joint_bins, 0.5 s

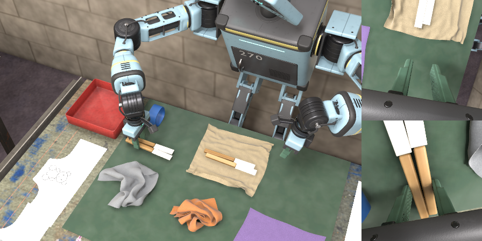R joints 120 45 -100 84 93 -82 -51, 577 -300 877, -1 1 -100, 100 -1 -1, 34. L joints 119 48 -75 102 103 -94 -34, 503 210 1015, -2 -24 -97, -100 0 2, 30. Torso joints 393. Base. Camera 1405 322 2158, -58 -31 -75, -44 90 -3

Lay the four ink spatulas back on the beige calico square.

135 123 133 137 132 119 142 67 128 128 128 128 128 128 128 69 128 128 128 128
